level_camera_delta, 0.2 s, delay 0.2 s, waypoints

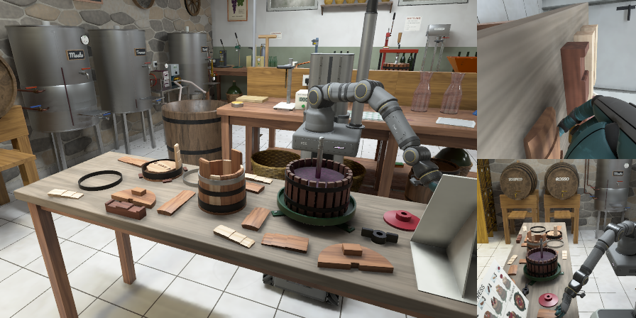R 621 502 787, -34 75 -57, 86 0 -51, 31, tips 13 9 105, 13 68 105, 5 37 56. Base. Camera 514, 0 36 93, 100 0 0

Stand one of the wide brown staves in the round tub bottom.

R480450510500501500485t500517498i501484497m500500498 B500501500
